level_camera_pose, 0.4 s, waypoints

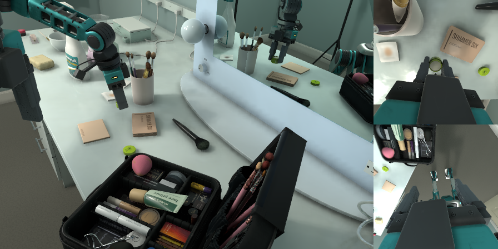R -226 241 317, 0 100 0, -20 0 -98, 94. L -185 480 807, 17 98 7, 36 0 -93, 33. Camera 537, 2 57 82, 100 -3 0
R444560329500600500480500402094 L454620452517598507536500407033

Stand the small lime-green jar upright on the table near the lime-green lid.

L478619421512598513573500432025
